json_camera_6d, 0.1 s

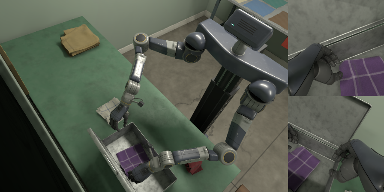R -127 173 1161, 5 79 61, -76 43 -49, 29, tips 15 25 124, 21 69 126, 4 69 126, -13 70 122, -27 71 110. L -58 412 1145, -35 32 88, 78 -43 46, 21, tips 15 -29 125, 21 -65 125, 4 -65 125, -12 -65 122, -27 -67 109. Base. Camera 2041, 10 -59 -80
{"right": {"position": [-0.127, 0.173, 1.161], "rotation": [0.652, 0.437, -0.620, -0.757, 0.431, -0.492], "gripper": 0.029, "thumb": [0.015, 0.025, 0.124], "index": [0.021, 0.069, 0.126], "middle": [0.004, 0.069, 0.126], "ring": [-0.013, 0.070, 0.122], "little": [-0.027, 0.071, 0.110]}, "left": {"position": [-0.058, 0.412, 1.145], "rotation": [-0.523, -0.847, 0.095, 0.776, -0.427, 0.464], "gripper": 0.021, "thumb": [0.015, -0.029, 0.125], "index": [0.021, -0.065, 0.125], "middle": [0.004, -0.065, 0.125], "ring": [-0.012, -0.065, 0.122], "little": [-0.027, -0.067, 0.109]}, "base": [0.000, 0.000, 0.000]}

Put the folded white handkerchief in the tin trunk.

{"right": {"position": [-0.127, 0.173, 1.162], "rotation": [0.652, 0.437, -0.620, -0.757, 0.430, -0.492], "gripper": 0.029, "thumb": [0.015, 0.025, 0.124], "index": [0.021, 0.069, 0.125], "middle": [0.004, 0.069, 0.126], "ring": [-0.013, 0.070, 0.121], "little": [-0.027, 0.071, 0.110]}, "left": {"position": [-0.054, 0.407, 1.137], "rotation": [-0.526, -0.845, 0.102, 0.777, -0.428, 0.462], "gripper": 0.021, "thumb": [0.015, -0.029, 0.125], "index": [0.021, -0.065, 0.125], "middle": [0.004, -0.065, 0.125], "ring": [-0.012, -0.066, 0.122], "little": [-0.027, -0.067, 0.109]}, "base": [0.000, 0.000, 0.000]}
